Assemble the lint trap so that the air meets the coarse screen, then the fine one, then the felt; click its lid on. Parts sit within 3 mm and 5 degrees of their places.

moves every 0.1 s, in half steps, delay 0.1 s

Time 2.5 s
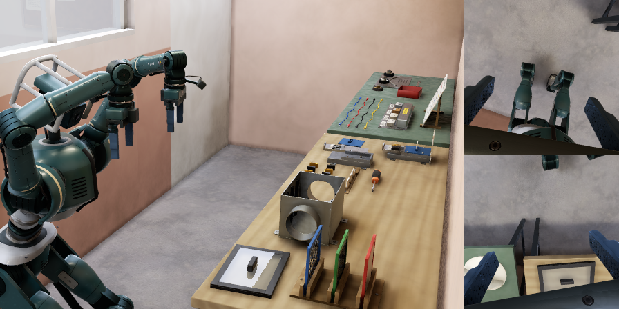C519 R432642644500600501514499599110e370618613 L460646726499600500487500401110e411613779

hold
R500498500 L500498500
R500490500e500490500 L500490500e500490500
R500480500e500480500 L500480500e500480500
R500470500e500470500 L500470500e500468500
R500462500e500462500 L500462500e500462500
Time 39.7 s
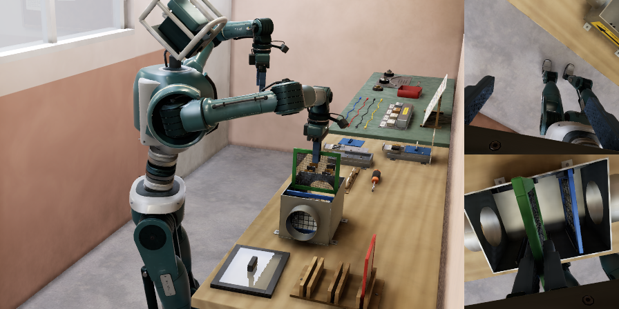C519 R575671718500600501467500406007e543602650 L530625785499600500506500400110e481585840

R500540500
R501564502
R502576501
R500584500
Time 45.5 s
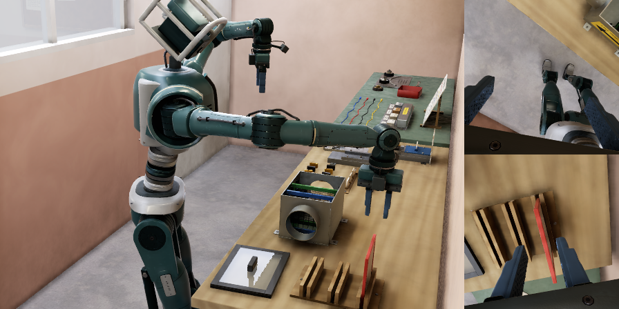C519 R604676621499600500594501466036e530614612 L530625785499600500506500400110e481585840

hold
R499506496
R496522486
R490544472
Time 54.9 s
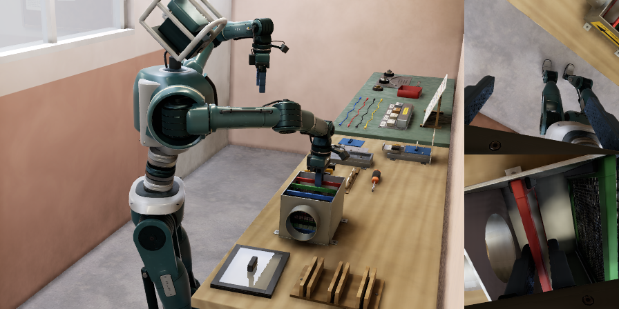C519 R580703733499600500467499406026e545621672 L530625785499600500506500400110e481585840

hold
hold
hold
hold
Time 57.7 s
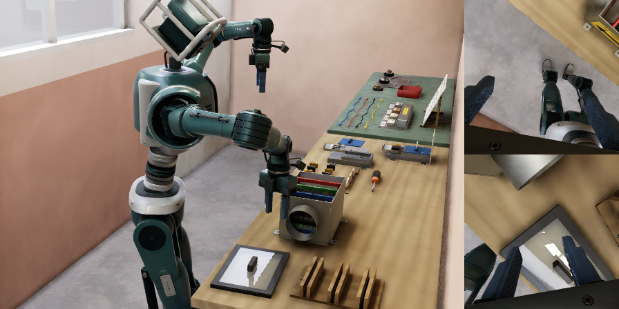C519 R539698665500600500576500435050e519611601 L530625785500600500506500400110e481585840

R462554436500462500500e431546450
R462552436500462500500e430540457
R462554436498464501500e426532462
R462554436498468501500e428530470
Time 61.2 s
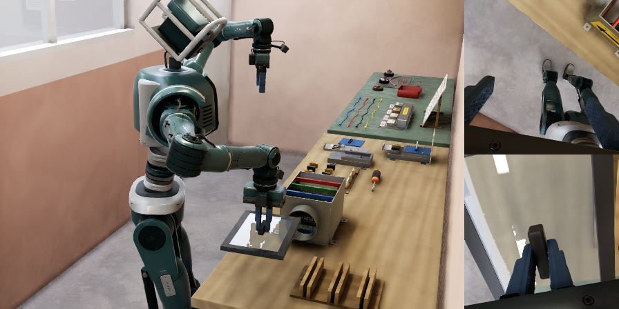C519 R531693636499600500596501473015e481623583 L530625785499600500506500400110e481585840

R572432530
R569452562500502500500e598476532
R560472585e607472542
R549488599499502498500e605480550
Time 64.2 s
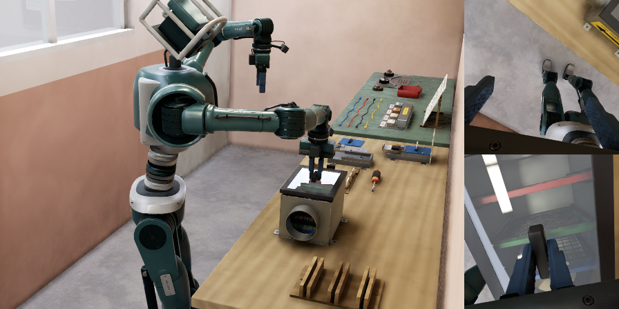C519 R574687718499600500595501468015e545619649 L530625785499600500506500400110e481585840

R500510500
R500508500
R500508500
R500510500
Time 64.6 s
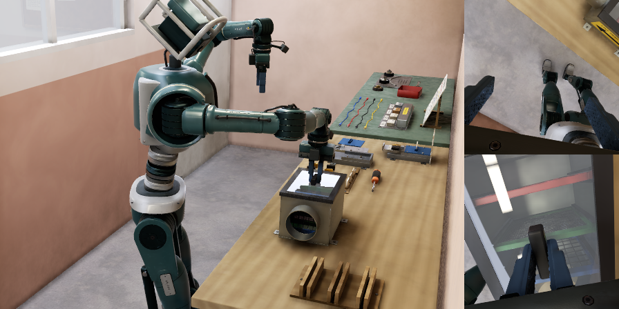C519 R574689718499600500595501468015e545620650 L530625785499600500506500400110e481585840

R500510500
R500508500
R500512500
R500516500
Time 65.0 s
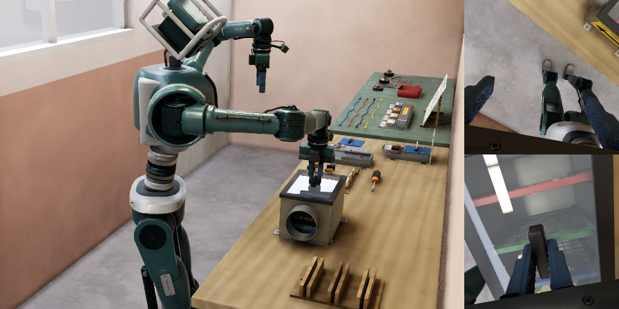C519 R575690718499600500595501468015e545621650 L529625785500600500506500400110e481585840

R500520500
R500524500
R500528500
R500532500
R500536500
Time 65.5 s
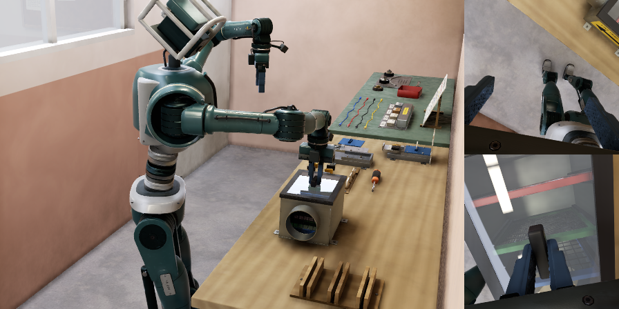C519 R575690718499600500595501468015e545621650 L529625785500600500506500400110e481585840

R500540500
R502502499
hold
hold
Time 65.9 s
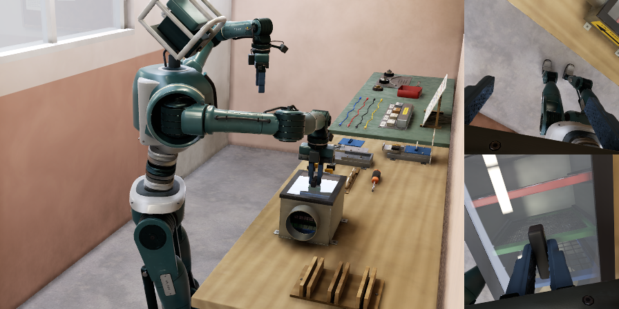C519 R575691718499600500595501468015e545621650 L530626785499600500506500400110e481585840

hold
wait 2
R500498500
hold
R500496500
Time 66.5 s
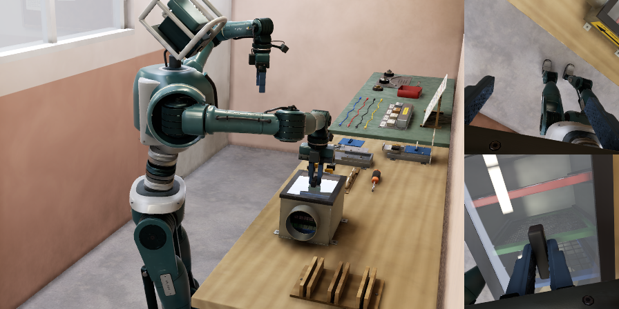C519 R575691718499600500595501468015e545621650 L530625785499600500506500400110e481585840

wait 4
R500498500500500500540
R500498500500500500540
R498500501500500500540
R498502501500500500532 L500502500
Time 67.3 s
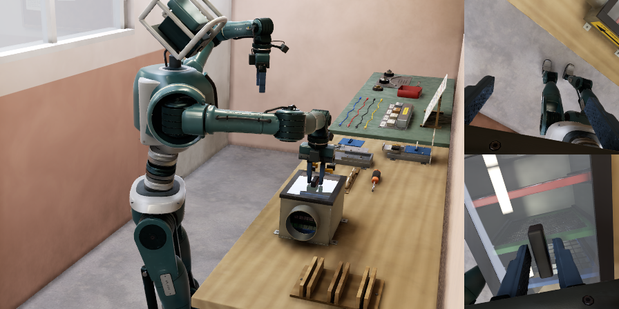C519 R575690718499600500595501467032e545621650 L530625785499600500506500400110e481585840

hold
R499502498
hold
hold
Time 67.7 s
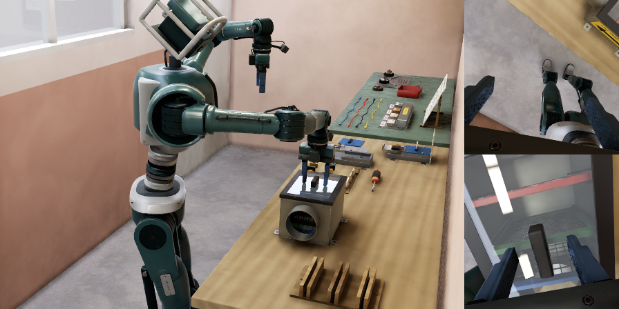C519 R574690718499600500595501467060e545621650 L530626785499600500506500400110e481585840

hold
R500502500
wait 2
R500488500
R500470500
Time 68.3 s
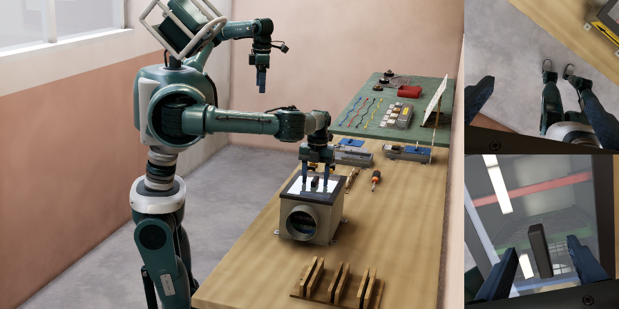C519 R574691718499600500595501467060e545621650 L530626785499600500506500400110e481585840

R494444502
R487420506
R472410510
R455410516
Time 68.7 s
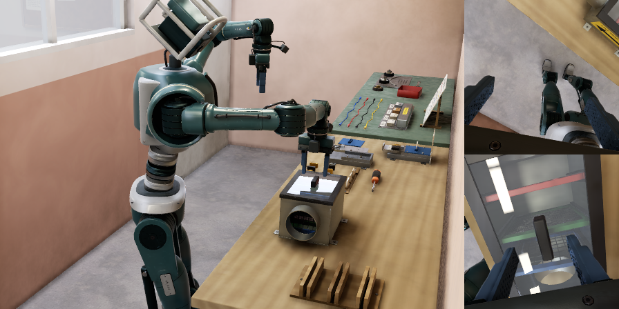C519 R573680718499600500595501467060e545615649 L530626785499600500506500400110e481585840

R449428518
R458452513
R473472509
hold
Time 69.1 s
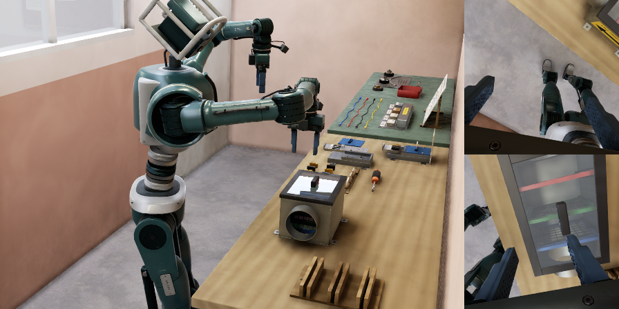C519 R563663721500600500595500467060e544606649 L529626785499600500506500400110e481585840

hold
R500502500
hold
hold
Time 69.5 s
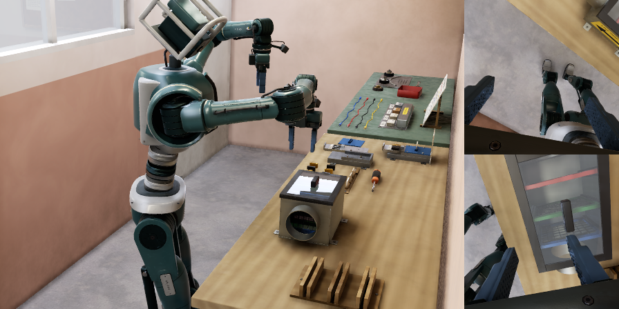C519 R563663722499600500595501467060e544606649 L530626785499600500506500400110e481585840

hold
hold
hold
hold
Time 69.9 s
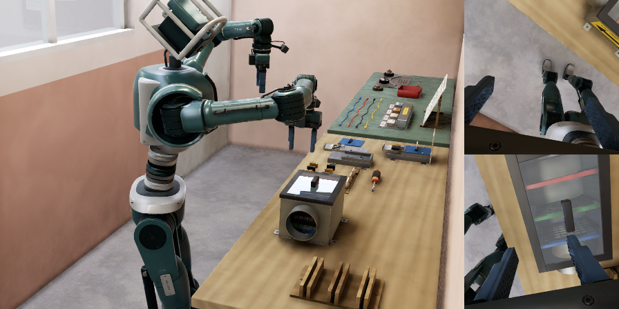C519 R563663722499600500595501467060e544606649 L530626785499600500506500400110e481585840

hold
hold
hold
hold
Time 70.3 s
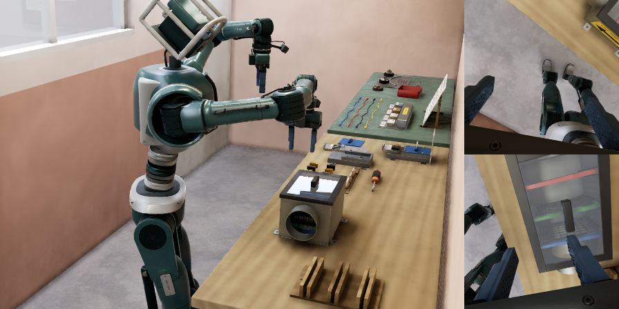C519 R563663722499600500595501467060e544606649 L530626785499600500506500400110e481585840

done
